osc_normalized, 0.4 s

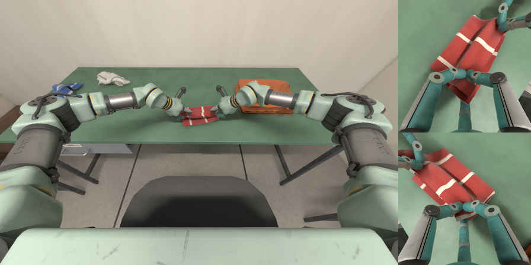R 633 -87 862, 41 48 -77, 41 -85 -31, 3, tips 0 -11 144, 7 0 142, -10 4 144. L 622 66 862, 41 -48 -77, -41 -86 31, 4, tips 0 11 143, 9 0 142, -9 -4 143. Base. Head 0 52. Camera 102 0 1363, 61 0 -79, 0 -100 0

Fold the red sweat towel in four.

[0.009, -0.028, -0.094, -0.051, 0.038, 0.035, 0.58, 0.000, 0.000, 0.000, 0.000, 0.000, 0.000, 0.000, 0.000, 0.000, -0.060, -0.033, -0.093, 0.052, 0.051, -0.041, 0.63, 0.000, 0.000, 0.000, 0.000, 0.000, 0.000, 0.000, 0.000, 0.000, 0.000, 0.000, 0.000, 0.000, 0.000]
